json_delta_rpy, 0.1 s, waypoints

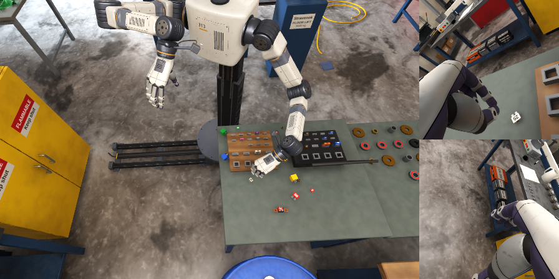R 520 19 1380, 0 0 -100, 100 0 0, 96, tips 15 -12 123, 21 106 124, 4 106 125, -13 107 122, -28 104 102. L 482 406 969, 23 -13 -96, -76 60 -27, 0, tips 16 -41 122, 17 -52 123, 6 -43 71, -10 -40 63, -21 -39 56. Base. Camera 943 439 2019, -43 -26 -86, -46 89 -4

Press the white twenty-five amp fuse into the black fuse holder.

{"right": {"position": {"x": 0.3, "y": -0.3, "z": -0.6}}, "left": {"position": {"x": -1.8, "y": 0.7, "z": -0.1}, "rotation": {"roll": -3.4, "pitch": 0.1, "yaw": 9.0}, "thumb": {"thumb_x": -0.9, "thumb_y": 6.4, "thumb_z": 1.9}, "index": {"index_x": -1.2, "index_y": -7.2, "index_z": 2.9}, "middle": {"middle_x": 0.0, "middle_y": 0.0, "middle_z": 2.6}, "ring": {"ring_x": 0.0, "ring_y": -0.1, "ring_z": 2.6}, "little": {"little_x": -0.2, "little_y": 0.0, "little_z": 2.6}}, "base": {"forward": 0.3, "left": -0.5, "turn_left": 0.0}}
